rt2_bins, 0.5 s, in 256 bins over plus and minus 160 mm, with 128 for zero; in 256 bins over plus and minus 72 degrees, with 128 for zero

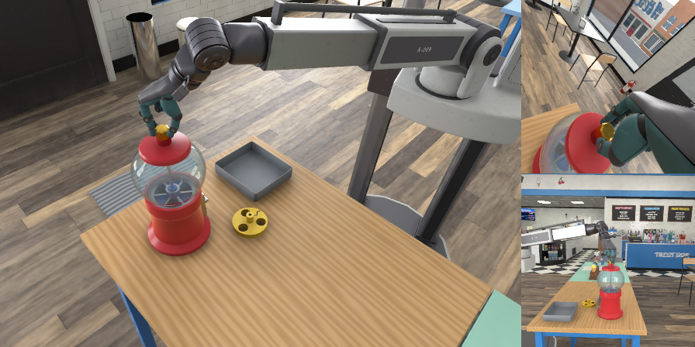R 683 -489 347, 1 1 -100, 20 -98 -1, 22, tips 16 30 121, 25 66 123, 6 68 123, -8 28 66, -17 31 57. Base. Camera 1153 -5 835, -65 -34 -68, -49 87 3

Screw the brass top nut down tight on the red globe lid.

0 128 126 128 128 128 51 234 127 119 131 130 137 130 128 136 131 128 128 129 128 128 128 128 128 128
